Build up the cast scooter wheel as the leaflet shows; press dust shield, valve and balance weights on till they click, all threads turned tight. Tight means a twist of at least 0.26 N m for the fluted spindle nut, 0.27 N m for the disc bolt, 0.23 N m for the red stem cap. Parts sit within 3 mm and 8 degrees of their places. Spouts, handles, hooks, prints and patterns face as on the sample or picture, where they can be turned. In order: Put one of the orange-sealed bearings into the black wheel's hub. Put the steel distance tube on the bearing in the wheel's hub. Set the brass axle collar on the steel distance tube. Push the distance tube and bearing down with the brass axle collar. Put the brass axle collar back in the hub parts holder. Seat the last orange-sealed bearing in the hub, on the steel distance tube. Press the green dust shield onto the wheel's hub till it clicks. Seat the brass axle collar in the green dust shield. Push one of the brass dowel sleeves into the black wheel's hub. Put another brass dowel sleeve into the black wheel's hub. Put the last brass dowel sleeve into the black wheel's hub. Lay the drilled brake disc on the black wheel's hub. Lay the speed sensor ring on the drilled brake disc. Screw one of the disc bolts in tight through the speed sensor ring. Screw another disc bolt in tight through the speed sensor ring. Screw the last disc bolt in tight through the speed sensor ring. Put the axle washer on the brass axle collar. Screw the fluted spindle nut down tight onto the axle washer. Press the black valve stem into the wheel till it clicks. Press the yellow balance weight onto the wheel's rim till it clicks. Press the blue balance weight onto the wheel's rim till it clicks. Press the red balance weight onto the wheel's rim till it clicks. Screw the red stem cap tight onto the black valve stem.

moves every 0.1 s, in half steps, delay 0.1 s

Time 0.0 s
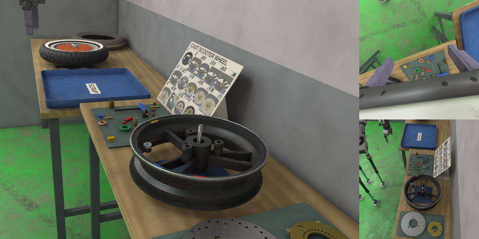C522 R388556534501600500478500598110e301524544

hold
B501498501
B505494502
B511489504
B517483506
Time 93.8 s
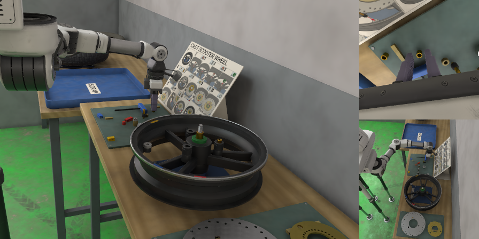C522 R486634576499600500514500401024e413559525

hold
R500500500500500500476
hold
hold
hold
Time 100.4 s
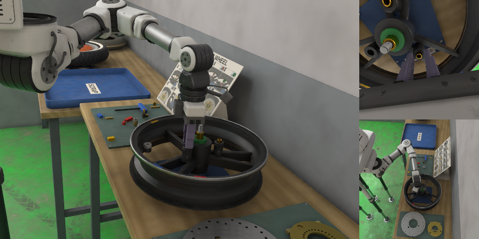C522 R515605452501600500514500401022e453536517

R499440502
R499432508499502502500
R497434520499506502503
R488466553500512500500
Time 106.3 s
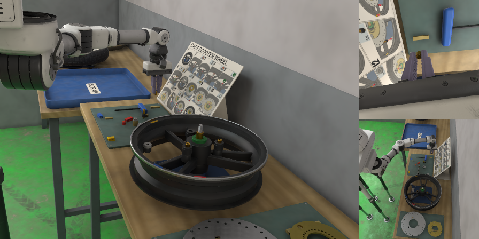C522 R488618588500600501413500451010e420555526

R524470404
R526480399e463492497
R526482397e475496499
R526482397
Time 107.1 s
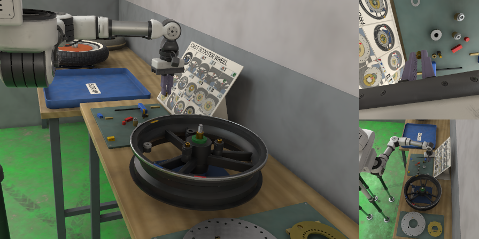C522 R499607545500600501413500451010e411550525

R526482399
R526482399
R526482399
R528482399
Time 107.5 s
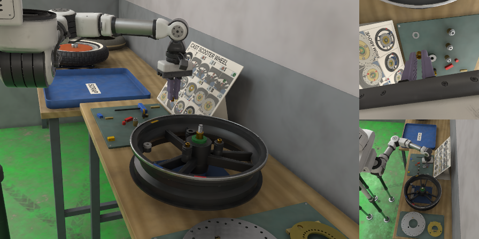C522 R506603523500600501413500451010e416547525

R528482399
R526482399
R526482399
R527482401
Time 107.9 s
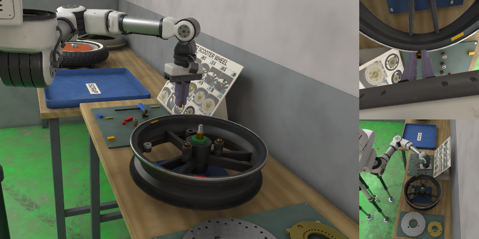C522 R512598500500600501413500451010e426543525

R527484401
R523500412
R519516428
R512526457
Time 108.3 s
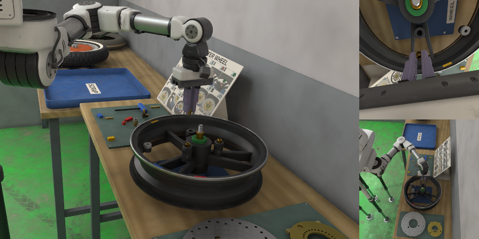C522 R517597480500600501413500451010e439541523

R504528484
R501518498
hold
hold
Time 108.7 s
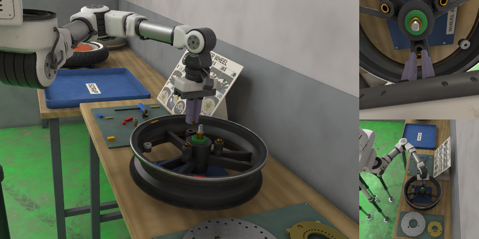C522 R518602476500600500413500451010e440543523

hold
R500510500e500514500
R500518500
R500520500
R500518500
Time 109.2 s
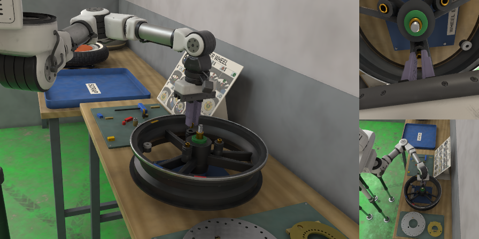C522 R519604476500600500413500451010e440545523

R500518500
R500516500
R500516500
R500522500
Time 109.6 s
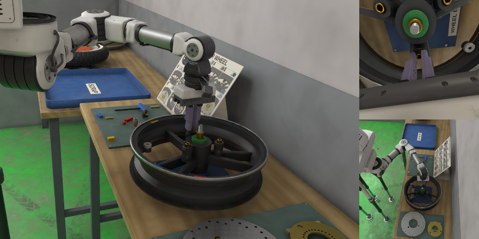C522 R518607476501600500413501451010e440547523

R500520500
hold
hold
hold
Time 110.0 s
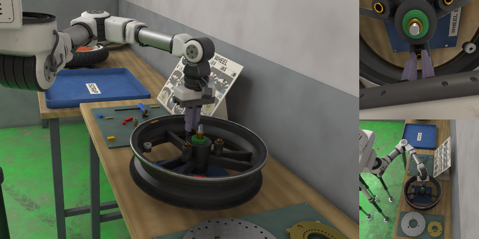C522 R518608476501600500413501451010e441547523

R500508500
R500502500500500500511
R500500500
hold
hold
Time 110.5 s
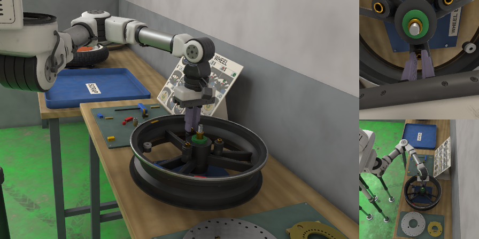C522 R518608476500600500413501451010e441547523

hold
hold
hold
hold
R500486500
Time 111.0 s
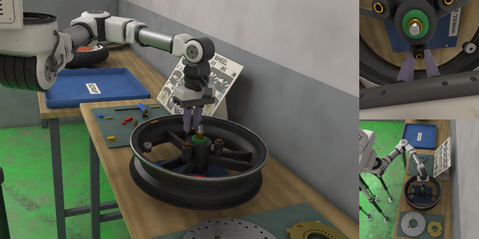C522 R518608476501600500413501451021e440547523

R500470500
R500454500
R500440500
R503432493
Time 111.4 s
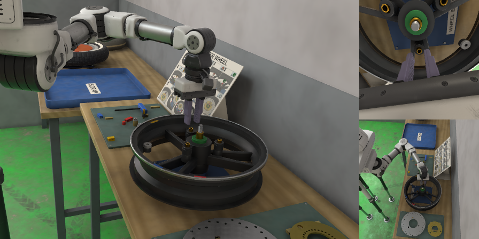C522 R518598476501600500413501451021e440542523

R507434477500498500528
R512466445
R520502413500498500500
R523520400500496500500
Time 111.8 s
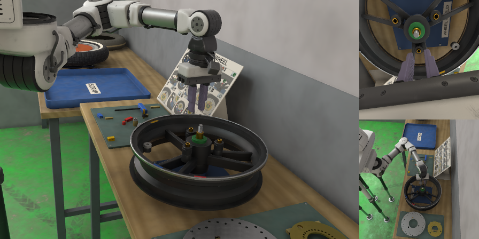C522 R521590465501600500414501450022e448536519

R524522398
R524520398500496500500
R524520398
R523522400500498500500
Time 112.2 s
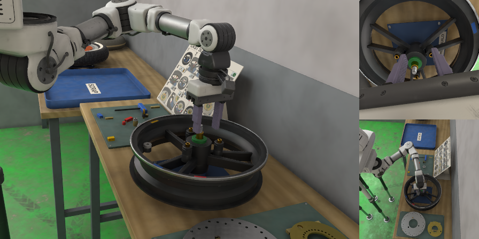C522 R527595442500600501415501447049e467535510

R523520400498496499500
R523520400498496499500
R526520399
R526520399500498500500e573514427
